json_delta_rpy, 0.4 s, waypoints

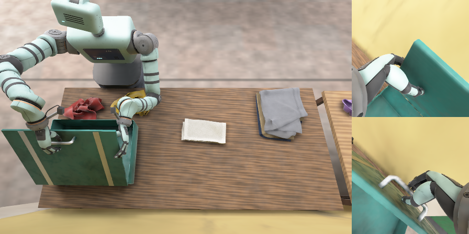R 648 -71 393, 0 0 -100, 100 0 0, 19, tips 13 24 104, 18 55 105, 4 55 105. L 658 119 337, 70 -71 -8, -70 -71 7, 63, tips 12 -1 104, 18 -77 105, 4 -77 105. Base. Camera 791 403 1135, -33 -1 -94, -1 100 -1

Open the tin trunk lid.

{"right": {"position": {"x": -0.5, "y": 1.1, "z": 3.2}, "rotation": {"roll": 0.0, "pitch": 0.1, "yaw": 0.3}, "thumb": {"thumb_x": -0.2, "thumb_y": -0.5, "thumb_z": -0.3}, "index": {"index_x": -0.3, "index_y": -0.1, "index_z": 0.2}, "middle": {"middle_x": 0.0, "middle_y": -0.5, "middle_z": -0.2}}, "left": {"position": {"x": 1.1, "y": -0.2, "z": 0.4}, "rotation": {"roll": -0.7, "pitch": -0.1, "yaw": 0.0}, "grip": 0.76, "thumb": {"thumb_x": 3.7, "thumb_y": -2.9, "thumb_z": 0.1}, "index": {"index_x": 0.0, "index_y": -0.2, "index_z": 0.0}, "middle": {"middle_x": 0.0, "middle_y": -0.2, "middle_z": 0.0}}, "base": {"forward": 0.1, "left": -0.9, "turn_left": 0.0}}
